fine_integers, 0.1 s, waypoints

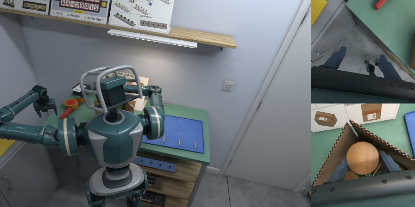R 558 -105 171, 36 -22 -91, -50 -86 1, 76. L 433 356 231, 21 -1 -98, -1 -100 0, 83. Base. Camera -694 104 1104, 74 -32 -59, -33 -94 10
55805,-10478,17108,28528,-7670,6327,7604,43296,35622,23141,31193,-75,3263,8313,0,0,0

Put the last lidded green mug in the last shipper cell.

55756,-10409,10362,28709,-7244,6337,6444,43308,35657,23109,31148,-231,3291,8313,-2,13,0
